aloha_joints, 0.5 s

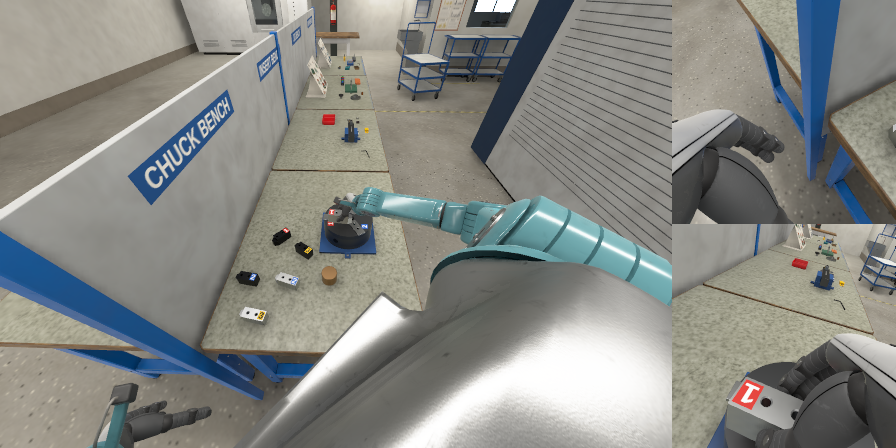R joints 8 57 -25 88 21 -42 95, 480 -483 165, 37 27 -89, 59 -81 0, 27, tips 15 27 124, 21 68 125, 4 69 125. L joints -2 24 -33 140 8 -103 96, 287 118 229, -3 -55 -84, -68 -60 42, 96, tips 15 12 123, 21 -106 124, 4 -106 125. Torso joints 565. Base. Head -45 47. Camera 72 -57 743, 49 -48 -73, -70 -71 0
[-0.027, 0.425, -0.576, 2.441, 0.146, -1.797, 1.681, 1.00, 0.015, 0.012, 0.123, 0.021, -0.106, 0.124, 0.004, -0.106, 0.125, 0.133, 0.999, -0.428, 1.529, 0.366, -0.725, 1.657, 0.28, 0.015, 0.027, 0.124, 0.021, 0.068, 0.125, 0.004, 0.069, 0.125, 0.565, 0.000, 0.000, 0.000, -0.782, 0.814]

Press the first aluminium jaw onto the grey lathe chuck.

[-0.029, 0.426, -0.575, 2.443, 0.147, -1.796, 1.681, 1.00, 0.015, 0.012, 0.123, 0.021, -0.106, 0.124, 0.004, -0.106, 0.125, 0.438, 0.906, -0.603, 1.129, 0.674, -0.528, 1.222, 0.13, 0.016, 0.043, 0.120, 0.020, 0.056, 0.122, 0.004, 0.065, 0.124, 0.565, 0.000, 0.000, 0.000, -0.780, 0.815]
